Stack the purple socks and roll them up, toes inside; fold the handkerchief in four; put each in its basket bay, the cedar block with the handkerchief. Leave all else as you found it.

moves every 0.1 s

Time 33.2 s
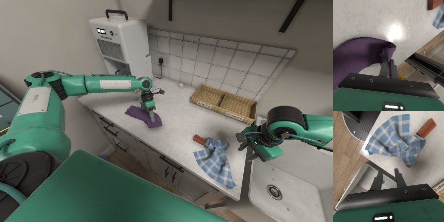C546 R581619298500600500472500596035e654547243 L480634354519586453531449420006e389565339 E522546

L493514525480495492500e515518508
L495513518486497494500e515513508
L497509510493499497505
L498504504497499499500
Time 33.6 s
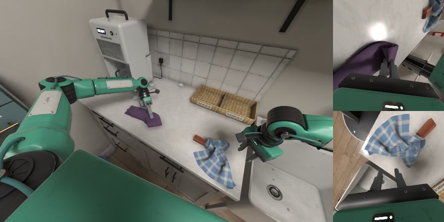C546 R581619297500600500472500596035e654547243 L477639363529571436529430435012e393571341 E522546

L499499501500500500515
L498495503502500501500
L497491507504500502504
L495486509509500504500
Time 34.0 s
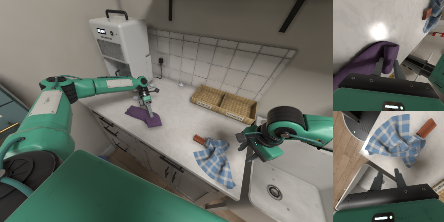C546 R581619297500600500472500596035e654547243 L476638365528573438530431434031e393570341 E522546

L496482509515500507504
L498481503522500510500
L502483495528500513500
L505487487532500515500
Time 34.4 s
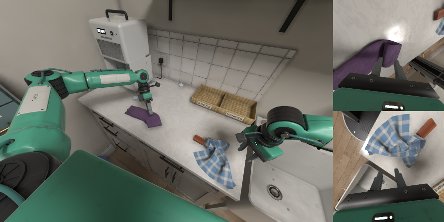C546 R581619297500600500472500596035e654547243 L475631367516592464538460416035e389562339 E522546

L508491481533500515503e500479500
L510495478532500514500
L511497477530500513500
L509498482522500509500
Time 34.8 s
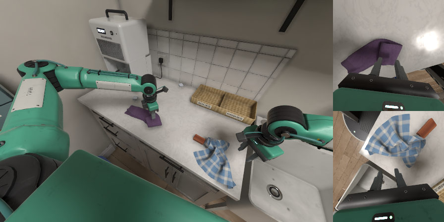C546 R581619298500600500472500596035e654547243 L479628358495599511541512409038e392554341 E522546

L505498488514499506500
L502499494507499503500
hold
R499499499
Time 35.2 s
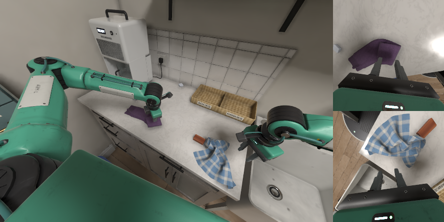C546 R581619298500600500472500596035e654547243 L481628355490596524540526412038e396553344 E522546

hold
L499500499500501500500
L500505498500504500500
L500512497500506500500
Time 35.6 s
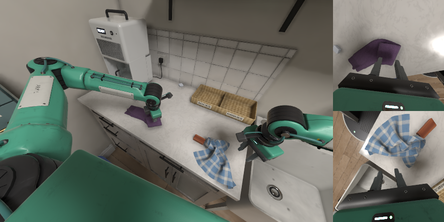C546 R581619298500600500472500596035e654547243 L481629355490597524538526411038e396554343 E522546

L501520497500510501500
L501527497500512500500
L500528499500509500500e504510502
L499524501500505500500
